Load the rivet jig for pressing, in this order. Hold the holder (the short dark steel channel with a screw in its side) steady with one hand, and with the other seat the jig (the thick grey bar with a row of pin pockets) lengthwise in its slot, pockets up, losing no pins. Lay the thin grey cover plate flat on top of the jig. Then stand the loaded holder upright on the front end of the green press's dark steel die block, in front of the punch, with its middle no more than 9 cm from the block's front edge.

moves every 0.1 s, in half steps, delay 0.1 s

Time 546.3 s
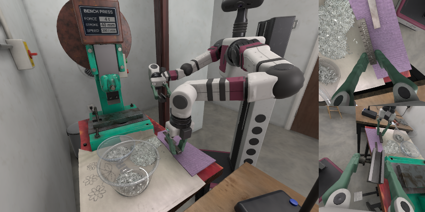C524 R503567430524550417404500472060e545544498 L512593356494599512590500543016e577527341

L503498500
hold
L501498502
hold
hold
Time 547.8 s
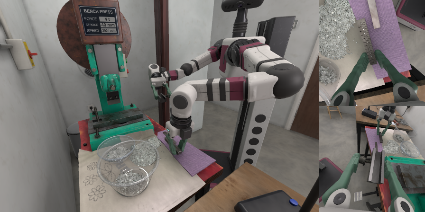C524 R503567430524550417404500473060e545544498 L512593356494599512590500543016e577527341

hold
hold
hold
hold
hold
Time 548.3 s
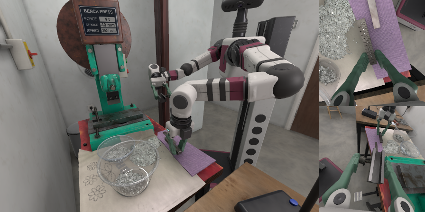C524 R503567430524550417404500473060e545544498 L512593356494599512590500543016e577527341

hold
hold
hold
hold
hold
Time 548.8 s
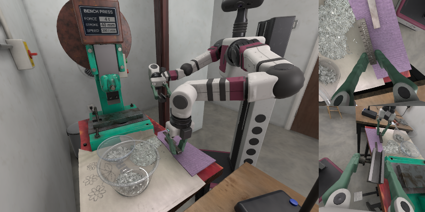C524 R503567430524550417404500473060e545544498 L512593356494599512590500543016e577527341

hold
hold
hold
hold
hold
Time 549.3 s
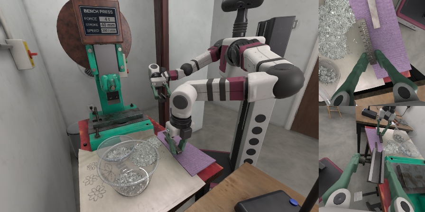C524 R503567430524550417404500473060e545544498 L512593356494599512590500543016e577527341

hold
hold
hold
hold
hold
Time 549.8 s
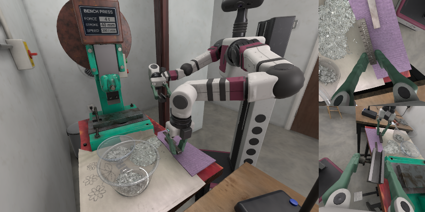C524 R503567430524550417404500473060e545544498 L512593356494599512590500543016e577527341

hold
hold
hold
hold
hold
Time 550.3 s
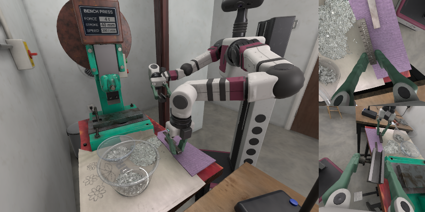C524 R503567430524550417404500473060e545544498 L512593356494599512590500543016e577527341

hold
hold
hold
hold
hold
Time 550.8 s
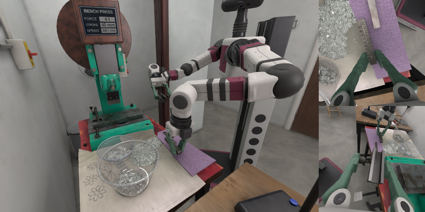C524 R503567430524550417404500473060e545544498 L512593356494599512590500543016e577527341

hold
hold
hold
R502492499 L496486508
R505486496500498500500 L490470516
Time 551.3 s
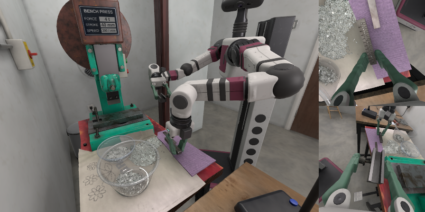C524 R503567430524550417404500473060e545544498 L512593356494599513590500543016e576526341

R506480495500496500500 L485452526
R508474494500494500500 L481436537
R508468491501494502500 L477424545
R510466490501492502500 L478418549502502499500
R510464490500492500500 L482414551
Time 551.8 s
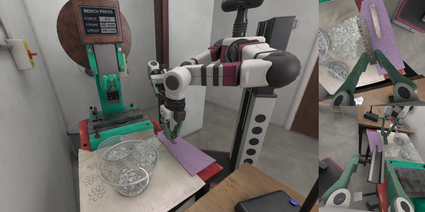C524 R505561428528551419405500468060e543539496 L507577365494599512590500543016e569517342

R507464489500494500500 L485414551
R508468491501494502500 L492414553
R508474494 L497416557
R505480496500496500500 L505422563501502502500
R503486497 L515432571503504500500
